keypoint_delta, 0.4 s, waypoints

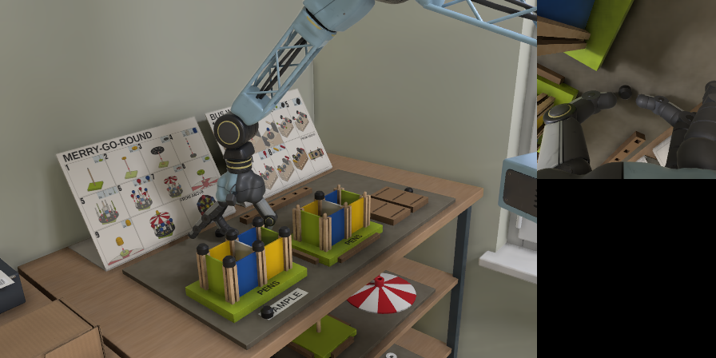R -89 588 1149, 0 100 0, -97 0 24, 29, tips 0 -27 158, 30 124 157, 0 25 160, -30 122 159. Camera 627, -2 36 93, 100 5 0

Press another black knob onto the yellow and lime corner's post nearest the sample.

R501514500488499504510499498t500505499i500500500m500492500r500503498
